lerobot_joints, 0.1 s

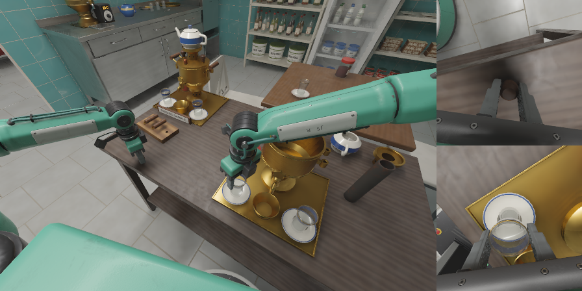R joints 108 10 -113 111 -80 65 43, 442 44 803, 1 1 -100, 80 -61 0, 51. L joints 80 77 -94 113 83 -79 -5, 483 437 743, 0 0 -100, 66 75 0, 24. Torso joints 486. Base. Head 15 46. Camera 132 24 1278, 67 18 -72, 26 -96 0
{"right_j1.pos": 108.0, "right_j2.pos": 9.8, "right_j3.pos": -112.8, "right_j4.pos": 111.1, "right_j5.pos": -80.0, "right_j6.pos": 65.2, "right_j7.pos": 43.0, "right_grip.pos": 47, "left_j1.pos": 80.5, "left_j2.pos": 77.2, "left_j3.pos": -93.6, "left_j4.pos": 112.8, "left_j5.pos": 82.9, "left_j6.pos": -78.9, "left_j7.pos": -4.7, "left_grip.pos": 22, "t1.pos": 485.5, "forward.pos": 0.0, "left.pos": 0.0, "turn_left.pos": 0.0, "pan.pos": 15.3, "tilt.pos": 45.9}

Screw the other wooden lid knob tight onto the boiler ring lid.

{"right_j1.pos": 107.9, "right_j2.pos": 9.9, "right_j3.pos": -112.9, "right_j4.pos": 111.1, "right_j5.pos": -80.0, "right_j6.pos": 65.2, "right_j7.pos": 42.9, "right_grip.pos": 64, "left_j1.pos": 80.5, "left_j2.pos": 77.2, "left_j3.pos": -93.6, "left_j4.pos": 112.8, "left_j5.pos": 82.9, "left_j6.pos": -79.0, "left_j7.pos": -4.7, "left_grip.pos": 11, "t1.pos": 485.5, "forward.pos": 0.0, "left.pos": 0.0, "turn_left.pos": 0.0, "pan.pos": 15.3, "tilt.pos": 45.9}
